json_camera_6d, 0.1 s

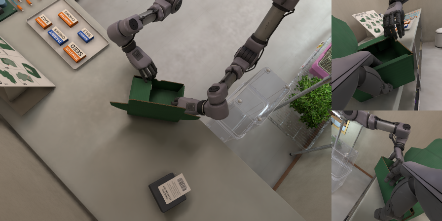R -86 -186 1147, 9 45 89, 75 56 -36, 67, tips 15 5 124, 24 87 125, 5 88 126, -15 89 122, -38 92 108. L 69 -35 1163, -24 1 97, 96 15 24, 13, tips 13 -38 125, 22 -65 127, 5 -66 127, -12 -66 125, -35 -78 109. Base. Camera 1961, 13 -30 -95
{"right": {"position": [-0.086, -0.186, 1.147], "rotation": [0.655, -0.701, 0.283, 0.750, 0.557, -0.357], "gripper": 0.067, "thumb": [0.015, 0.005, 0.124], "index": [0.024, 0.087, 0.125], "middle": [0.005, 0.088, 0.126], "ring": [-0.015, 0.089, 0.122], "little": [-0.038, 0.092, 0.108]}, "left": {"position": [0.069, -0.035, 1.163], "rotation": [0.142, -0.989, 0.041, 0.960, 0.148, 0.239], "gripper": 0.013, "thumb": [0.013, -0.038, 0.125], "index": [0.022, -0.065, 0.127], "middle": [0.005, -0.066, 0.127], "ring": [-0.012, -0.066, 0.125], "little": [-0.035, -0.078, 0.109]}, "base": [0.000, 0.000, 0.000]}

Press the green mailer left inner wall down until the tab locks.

{"right": {"position": [-0.085, -0.186, 1.153], "rotation": [0.660, -0.703, 0.264, 0.745, 0.571, -0.345], "gripper": 0.070, "thumb": [0.015, 0.005, 0.124], "index": [0.024, 0.087, 0.125], "middle": [0.005, 0.095, 0.125], "ring": [-0.014, 0.075, 0.121], "little": [-0.038, 0.094, 0.106]}, "left": {"position": [0.073, -0.034, 1.172], "rotation": [0.131, -0.991, 0.025, 0.962, 0.134, 0.237], "gripper": 0.000, "thumb": [0.016, -0.058, 0.118], "index": [0.021, -0.052, 0.124], "middle": [0.005, -0.059, 0.123], "ring": [-0.011, -0.056, 0.122], "little": [-0.035, -0.076, 0.109]}, "base": [0.000, 0.000, 0.000]}
